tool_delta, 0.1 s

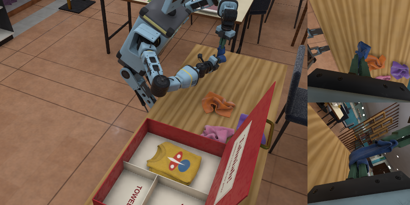R 434 1054 1579, 73 5 68, 20 -97 -14, 4. L 426 968 1594, -8 100 1, 66 6 -75, 6. Base. Camera 2056, 0 67 74, 100 0 0

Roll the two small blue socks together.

R500500500501500482496 L501502503500500500499 B500500500
